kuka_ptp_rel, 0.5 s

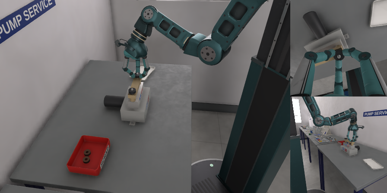R joints 64 15 95 35 -90 122, 321 -341 147, 0 0 -100, -100 -1 0, 21, tips 0 -18 151, 17 10 152, -16 9 151. Torso joints 824. Base. Camera 643 434 687, -33 -71 -62, -90 44 -3

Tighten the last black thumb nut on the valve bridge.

PTP_REL {A1 -4.79, A2 -5.04, A3 7.31, A4 -19.35, A5 14.28, A6 34.27}
GRIP(42.1)
